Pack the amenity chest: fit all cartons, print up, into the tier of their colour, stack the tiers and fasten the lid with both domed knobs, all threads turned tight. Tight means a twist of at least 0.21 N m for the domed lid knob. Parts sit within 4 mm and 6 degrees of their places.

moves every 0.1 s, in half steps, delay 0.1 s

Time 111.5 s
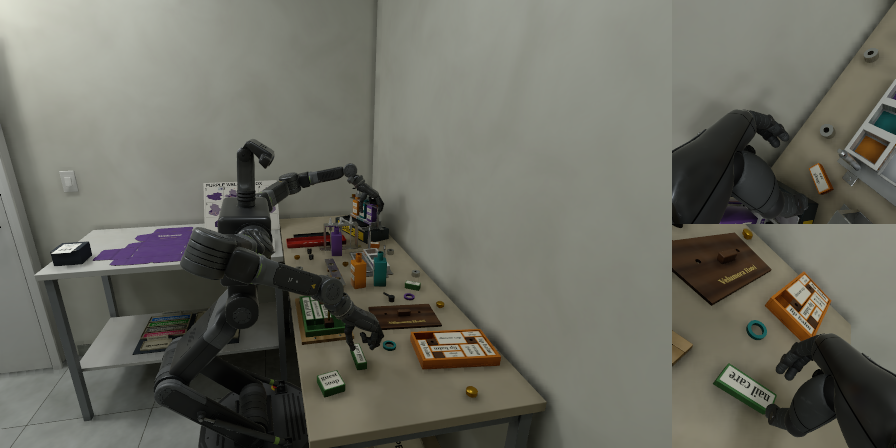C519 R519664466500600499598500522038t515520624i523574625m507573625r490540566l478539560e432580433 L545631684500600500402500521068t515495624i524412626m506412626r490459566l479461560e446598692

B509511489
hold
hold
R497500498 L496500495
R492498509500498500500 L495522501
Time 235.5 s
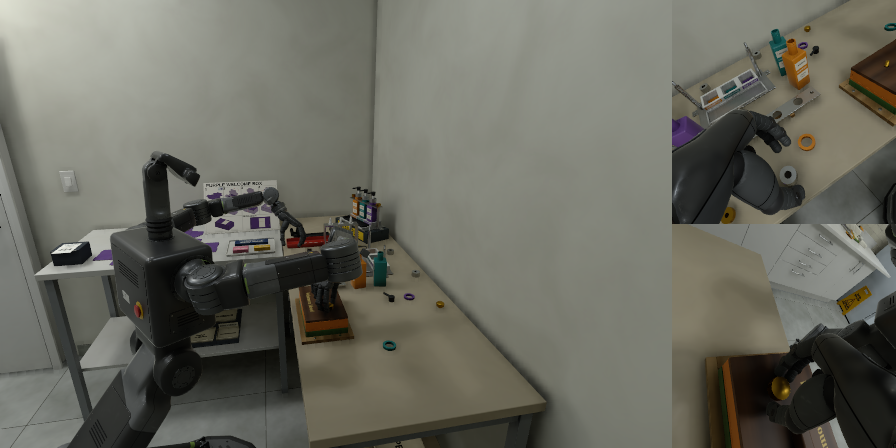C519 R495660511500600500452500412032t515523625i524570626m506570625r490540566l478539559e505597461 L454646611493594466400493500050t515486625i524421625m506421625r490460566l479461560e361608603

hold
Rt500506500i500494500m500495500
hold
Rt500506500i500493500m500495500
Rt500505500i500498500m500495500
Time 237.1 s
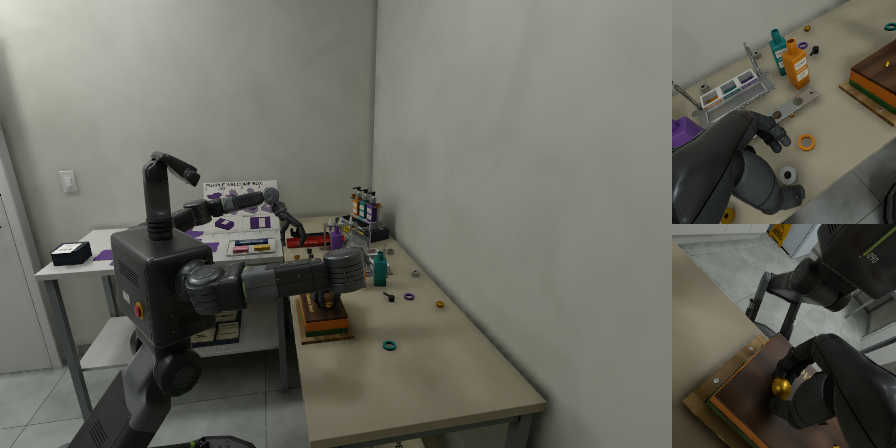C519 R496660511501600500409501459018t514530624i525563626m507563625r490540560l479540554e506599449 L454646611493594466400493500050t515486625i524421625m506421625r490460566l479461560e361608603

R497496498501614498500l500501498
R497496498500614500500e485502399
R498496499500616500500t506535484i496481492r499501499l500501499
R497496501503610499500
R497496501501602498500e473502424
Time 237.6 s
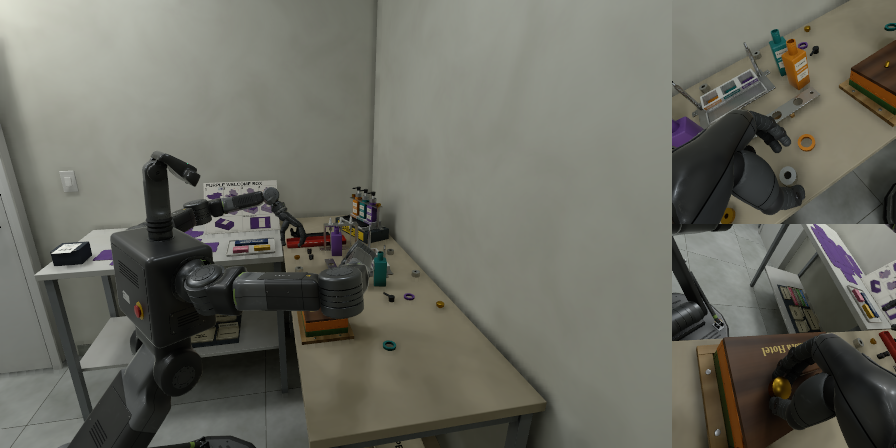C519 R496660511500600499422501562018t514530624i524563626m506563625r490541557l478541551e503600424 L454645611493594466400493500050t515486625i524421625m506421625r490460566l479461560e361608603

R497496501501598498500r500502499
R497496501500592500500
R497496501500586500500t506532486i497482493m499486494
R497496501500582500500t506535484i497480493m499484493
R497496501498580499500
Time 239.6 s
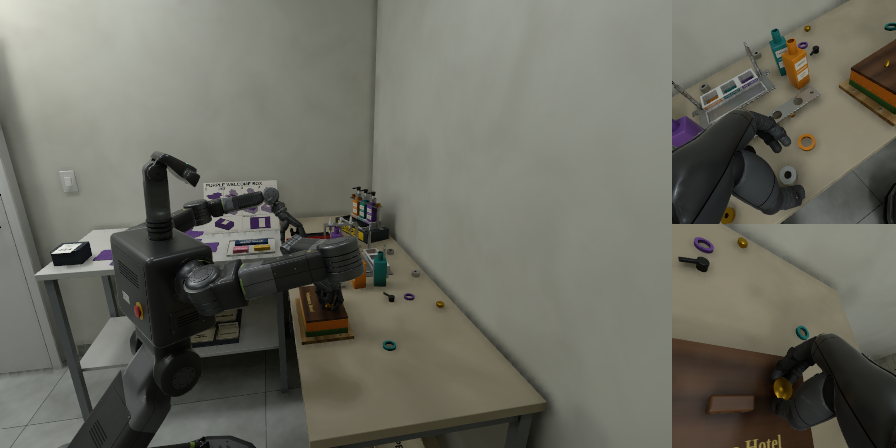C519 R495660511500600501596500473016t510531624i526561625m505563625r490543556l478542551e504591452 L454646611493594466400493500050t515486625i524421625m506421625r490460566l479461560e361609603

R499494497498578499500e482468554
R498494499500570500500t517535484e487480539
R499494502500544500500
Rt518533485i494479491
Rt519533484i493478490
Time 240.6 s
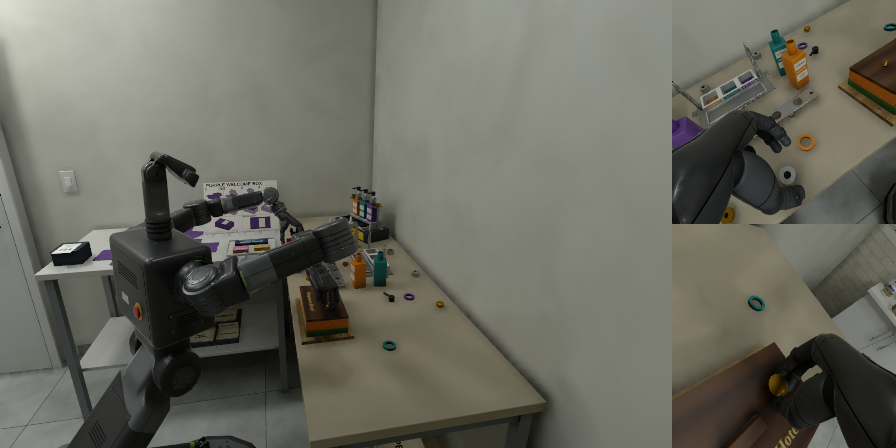C519 R495660510501600499560499420013t511533623i522565626m505557623r490543556l478542551e501584463 L454645611494594466400493500050t515486625i524421625m506421625r490460566l479461560e361609603

R504496505502472501500t497498499i501499499m500505500
R501496503500452500500i501500499
R500496500500430500500t501497500i501503500m500502500
R498498499500416500500t505493501i500506500m501506500r500498504l500498504e504492454
R498498499500412500500t508493501i499504500m501507500r500499504l500499503
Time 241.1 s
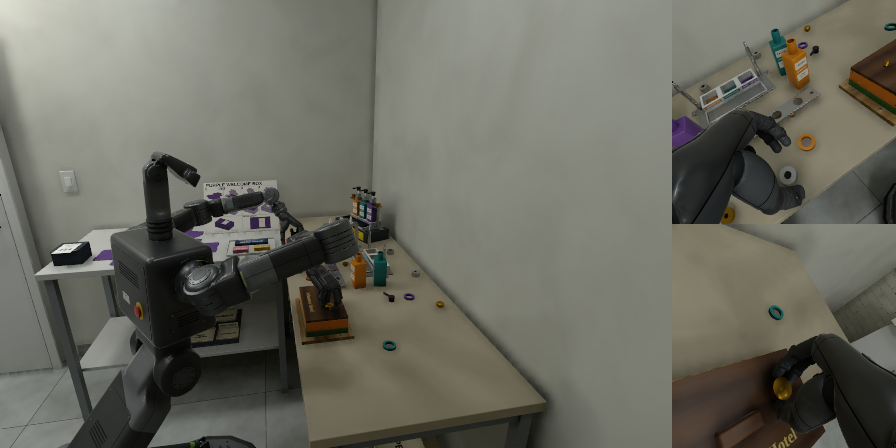C519 R496660511500600500581500442022t507529623i525566625m505565625r490543556l478542551e502584459 L454646611493594466400493500050t515486625i524421625m506421625r490460566l479461560e361609603

R498496499500414500500t506496501m502505500r500498507l501498505
R498498496500414500500i499500500m501500501r500499504l501500503e502510425
R499498497500438500500t501501501r500500503l500500503
R498498499500468500500r500500502l500500502
Rr500500502
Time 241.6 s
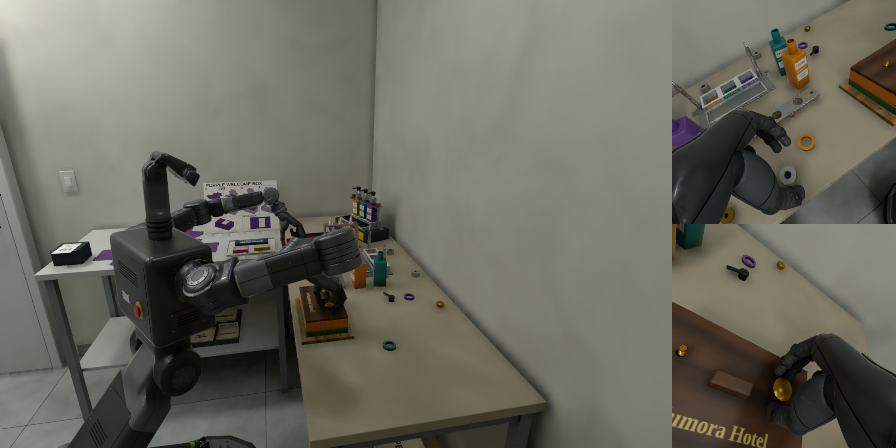C519 R495660511500600500600500504033t514523624i524570626m506571625r490541563l478540556e503584443 L454646611493594466400493500050t515486625i524421625m506421625r490460566l479461560e361608603

Rr500500502l501500501
Rr500500502l501500501
Rt500505500i500496500m500495500r500499501l501499501
Rt500506500i500494500m500494500
Rt500506500i500494500m500494500
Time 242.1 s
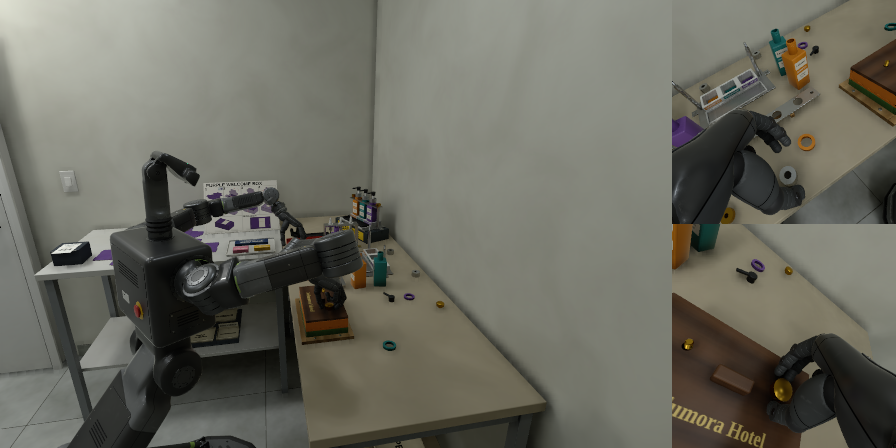C519 R495660512500600500599500511029t515525625i524569626m506569626r490541566l479539559e503584442 L454646611493594466400493500050t515486625i524421625m506421625r490460566l479461560e361608603

Rt500501500i500494500
Ri500494500m500499499
Rt500506498i500498499m500497498
Rt502521494i498493497m499490496r500501498l500501499
Rt503530489i498488495m499486494r500500497l500500497
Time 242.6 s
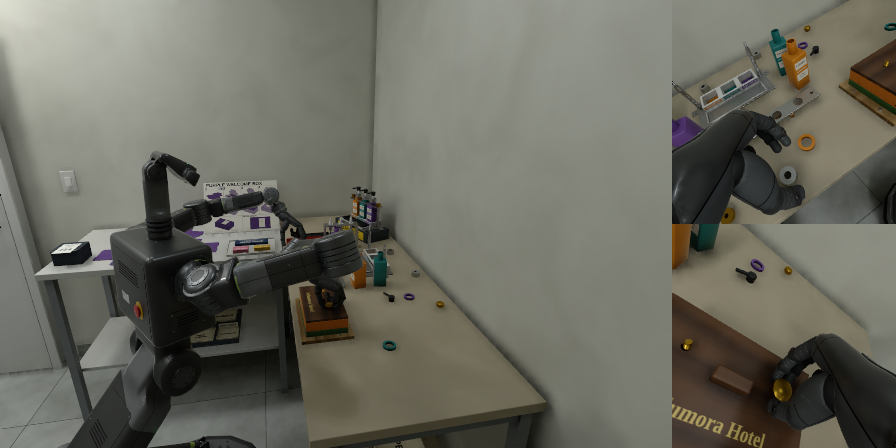C519 R496660511500600500599500511021t515528625i524563626m506565625r490540566l479539559e503584442 L454646611493594466400493500050t515486625i524421625m506421625r490460566l479461560e361608603

R499498497500510500500t503528490i498488496r500500497l501500497
R499496497500536500500r500500497l501500497
R499496497500560500500i497488496m500486495r500500497e496492562
R498496499500572500500t504531487i497487495m499484493r500500497l500500498
R498496499500576500500t507534485i497486495m499482492r500500497l500500498
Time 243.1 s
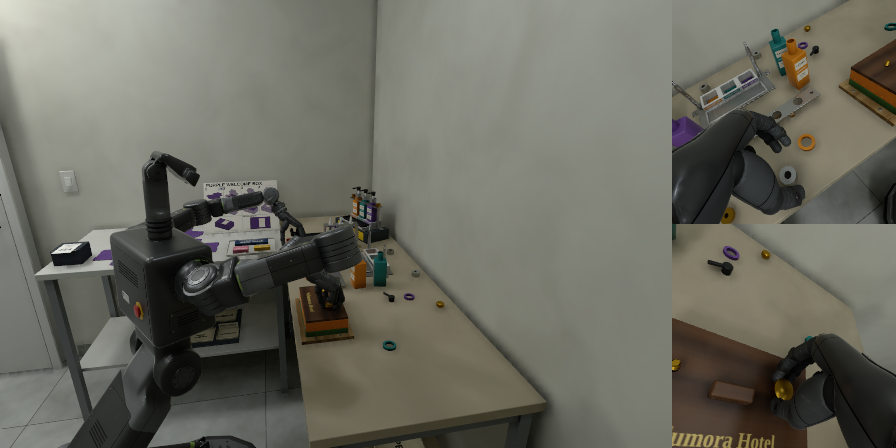C519 R496660511500600500599500484018t511530624i524561625m507565626r490540561l479539555e503584448 L454646611493594466400493500050t515486625i524421625m506421625r490460566l479461560e361608603

R498496496500576500500t511536484m499479491l500501498e494502559
R497496494500576500500t513535484m499478490r500501497l500501498
R495496493500576500500t516535484
R496496495499568502500t517535484m496477489l500501499
R494496494499542502500t518535484i498489495r499501499l500501499
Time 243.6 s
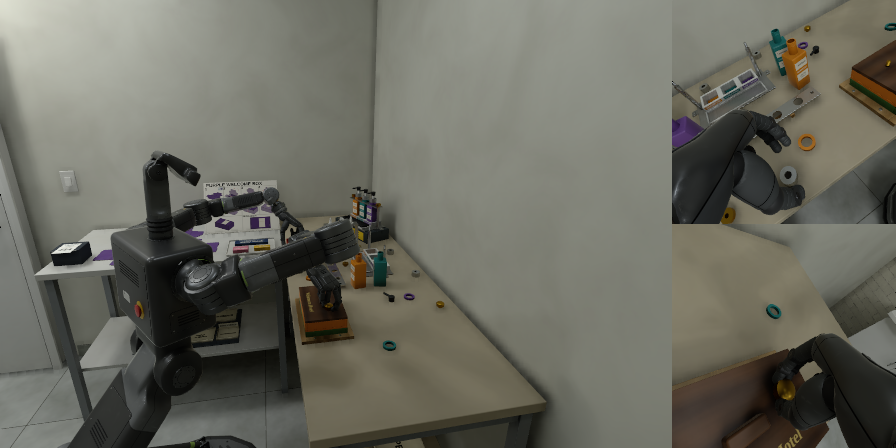C519 R496660512501600500570499428015t506532623i523558624m510567626r490541557l479540552e502584461 L454646611493594466400493500050t515486625i524421625m506421625r490460566l479461560e360608603

R494496494499518502500
Rm494474488r500501499l500501499
Rt497525487i498491496m495480492r500502499
Rt495518490
Rt496517491i498486495
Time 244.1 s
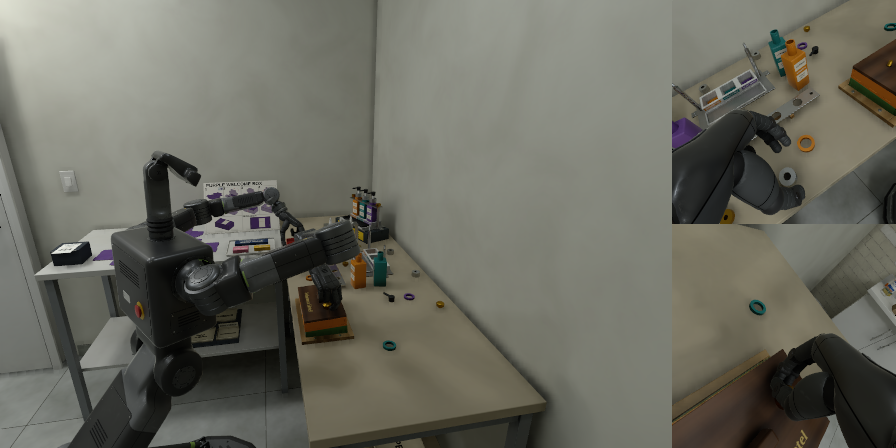C519 R497659511502600500559499420000t523549619i523557623m507559624r490543556l478542551e501585463 L454645611493594467400493500050t515486625i524421625m506421625r490460566l479461560e360608603

R486502501t497517491 Lt500498500i500502500m500502500
Rt496509495i499491497m500490495r500499502l500499501 Lt500495500i500505500m500505500
Rt494491502i500502500m500500499r500498506l501499503 Lm500505500
Rt492477505i501511501m500509501r500498505l501498507 Lt500495500i500505500m500505500
Rt492473506i501512502m500510502r500498507l501498507 Lt500499500i500501500m500501500
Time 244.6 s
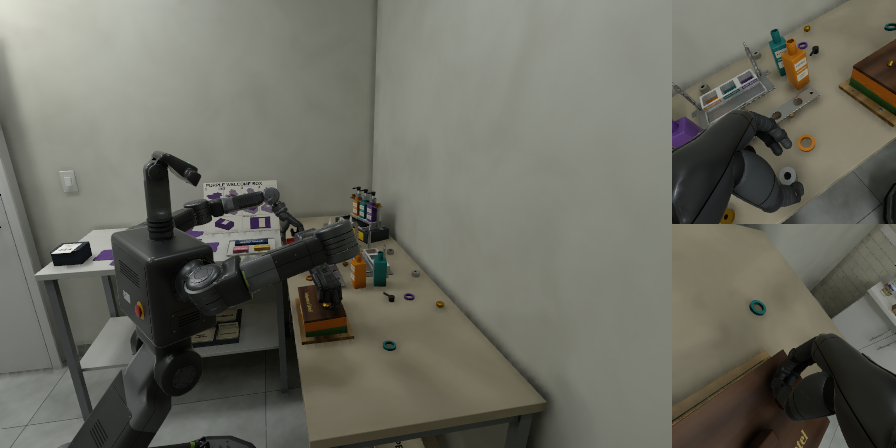C519 R497659511502600500559499419000t523548618i523559624m507561624r490541560l478541553e501585463 L454646611493594466400493500041t516481625i524425625m506426625r490460566l479461560e360608603

Rt489469506i501511501m500509501r500499505 Lt500496499i500502500m500502499r500500499l500500499
Rt486466506i500507501m500504500r500500504 Lt499499500m500501500r499500500l500499500
R485504503501498503500t483463505m500500499l500500501 Lt500498500i500501500l500499500
Rt483472501i500500501m500499500 Lt500494499i500503500m500503500r500500499l500500499
Rt498498500i500498500 Lt500499500i500501500m500501500r501500500l500501500
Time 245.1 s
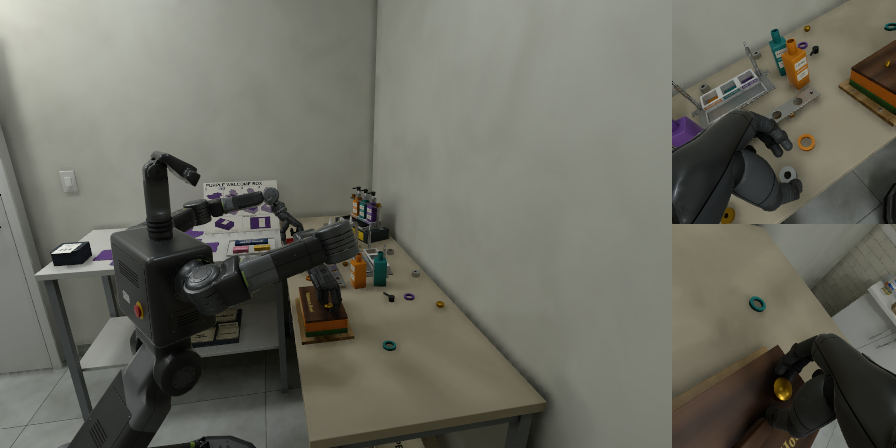C519 R495660511501600500559499419041t511516624i524572626m507571625r490540566l479539559e501585463 L454646611493594466400493500035t515478624i524428625m506428625r490460566l479460559e360608603

R500496500t504503501e495490504 L499498502r500500501
R502476501t506506501e487466502 L492490521505498499500r500500501
R500450500t505506501e482450494 L482478547511498497500
R498434499t503506500e479446492 L470468575518496497500
R497438498e477446491 L463470594521494496500
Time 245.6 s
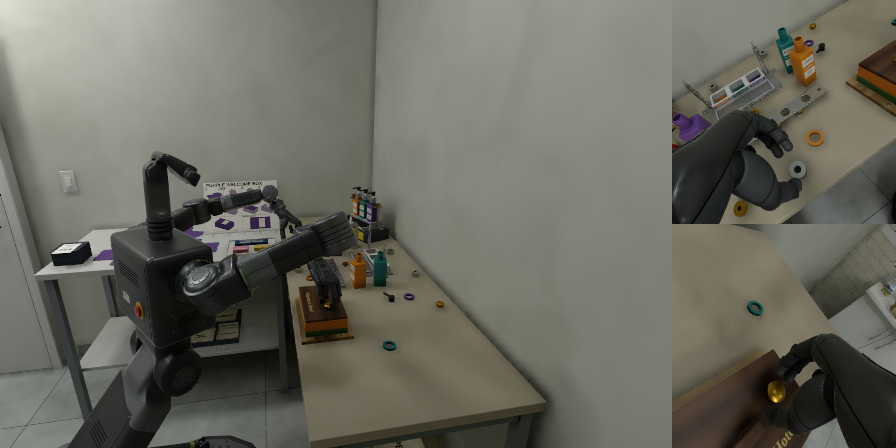C519 R495654512500600500560500420036t514520625i524570626m507570625r490540566l479539559e499580463 L452643618495595471400494499033t515477624i524429625m506429625r490460566l479461559e360607603

R499460497t501503499e483464497 L462478605524494495500
L463488608525494496500
L464496609525494496500
L465498604524494498500
R499498497 L469498589522496499500
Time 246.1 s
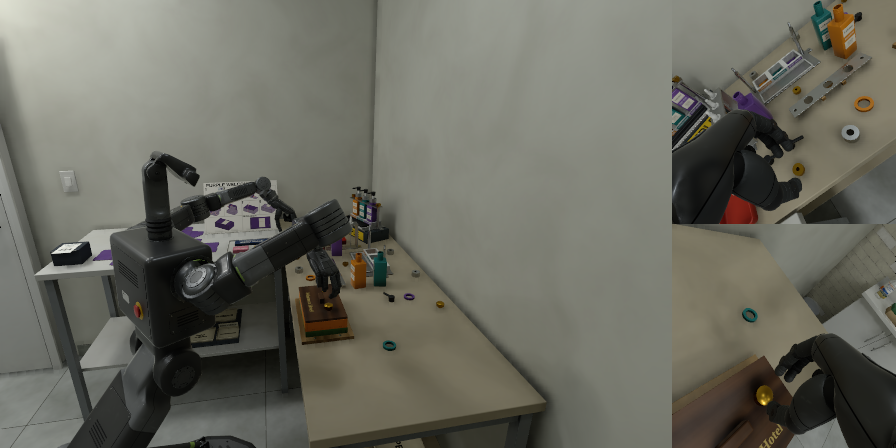C519 R495647511500600500560500420032t515524624i524570626m507570625r490540566l479539559e496573461 L443640645499599490400498493033t515477624i524429625m506429625r490460566l479461559e359604603

L475496567517496498500
L486498536
L492498514
L498498499503500499500
hold
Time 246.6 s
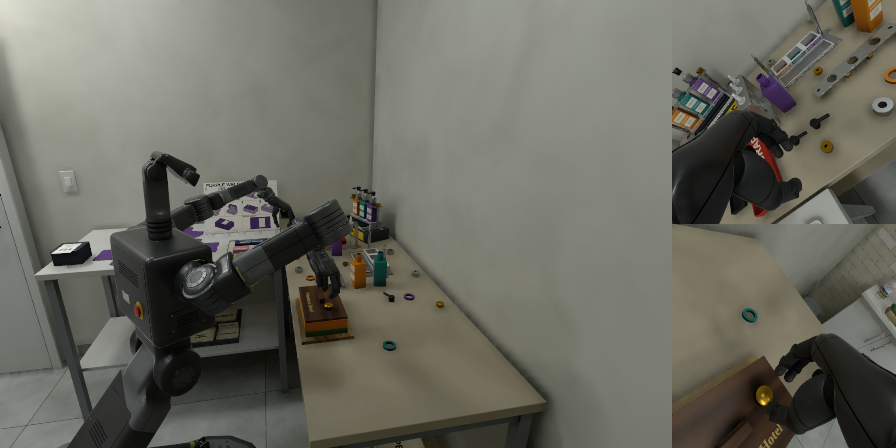C519 R495647511500600500560500420032t515524624i524570626m507570625r490540566l479539559e496573461 L439640657500600499400500491033t515477624i524429625m506429625r490460566l479461559e363604602

hold
hold
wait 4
B501500498
B503499492
B505499482
